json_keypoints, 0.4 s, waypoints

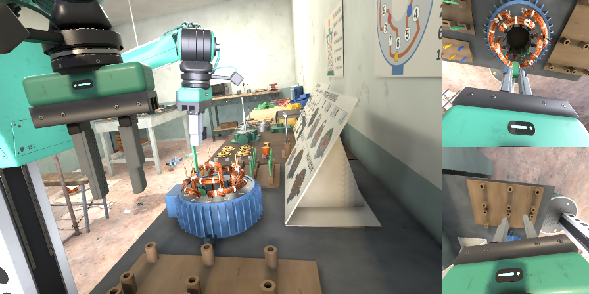R 569 -342 1033, 1 0 -100, -96 -26 -1, 32. L 546 -8 1005, -15 -1 -99, -1 -100 1, 14. Base. Camera 749 -571 1122, -25 94 -23, 97 22 -13
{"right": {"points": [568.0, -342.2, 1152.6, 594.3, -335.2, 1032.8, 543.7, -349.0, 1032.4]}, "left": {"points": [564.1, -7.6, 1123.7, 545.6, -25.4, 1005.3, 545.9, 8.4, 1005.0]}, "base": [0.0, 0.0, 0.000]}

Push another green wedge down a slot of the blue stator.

{"right": {"points": [567.3, -342.8, 1152.6, 593.7, -335.8, 1032.8, 543.1, -349.7, 1032.4]}, "left": {"points": [563.7, -8.0, 1090.1, 545.7, -18.8, 971.5, 545.8, 1.2, 971.3]}}
